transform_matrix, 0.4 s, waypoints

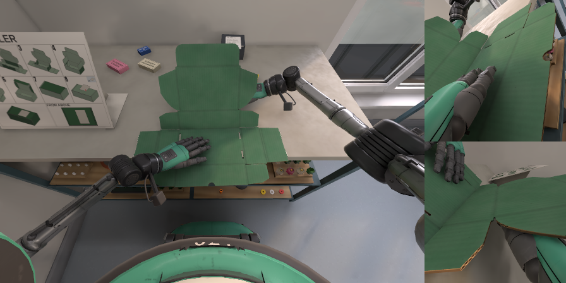R 595 -99 783, 11 37 -92, -5 93 37, 28, tips 53 104 76, 27 141 100, 5 153 102, -18 145 98, -39 120 89. L 364 87 743, 16 -17 -97, -63 75 -23, 31, tips 56 -104 74, 27 -144 95, 4 -156 99, -18 -146 97, -40 -121 88. Base. Head 0 50. Camera 134 0 1267, 53 0 -85, 0 -100 0
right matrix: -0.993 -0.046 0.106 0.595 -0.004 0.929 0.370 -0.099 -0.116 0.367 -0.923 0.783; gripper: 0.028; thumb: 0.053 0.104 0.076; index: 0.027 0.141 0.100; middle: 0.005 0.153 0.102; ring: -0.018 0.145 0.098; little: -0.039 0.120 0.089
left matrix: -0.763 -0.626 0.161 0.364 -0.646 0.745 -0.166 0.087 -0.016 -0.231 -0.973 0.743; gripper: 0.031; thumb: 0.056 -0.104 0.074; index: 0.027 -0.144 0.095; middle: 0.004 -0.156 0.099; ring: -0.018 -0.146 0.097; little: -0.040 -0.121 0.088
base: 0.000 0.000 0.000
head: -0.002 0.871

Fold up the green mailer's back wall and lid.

right matrix: -0.958 -0.280 0.055 0.542 -0.264 0.943 0.202 -0.085 -0.109 0.179 -0.978 0.797; thumb: 0.057 0.104 0.074; index: 0.027 0.143 0.097; middle: 0.004 0.153 0.102; ring: -0.017 0.144 0.097; little: -0.040 0.123 0.085
left matrix: -0.766 -0.634 0.107 0.359 -0.643 0.756 -0.121 0.090 -0.004 -0.161 -0.987 0.726; gripper: 0.016; index: 0.027 -0.140 0.100; middle: 0.004 -0.141 0.114; ring: -0.016 -0.139 0.104; little: -0.039 -0.123 0.085
